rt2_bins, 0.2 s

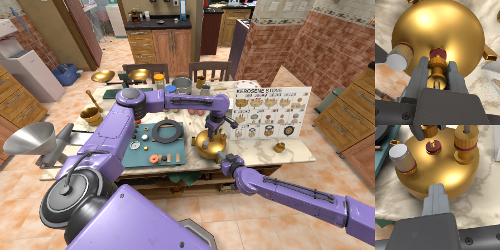R 489 70 94, 55 65 -51, 77 -64 1, 0. L 556 149 132, 0 0 -100, 97 -26 0, 28. Base. Head 31 49. Camera 114 39 704, 56 34 -75, 51 -86 0

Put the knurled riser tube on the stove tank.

0 128 128 128 128 128 128 255 128 128 128 128 128 128 204 128 128 128 128 128
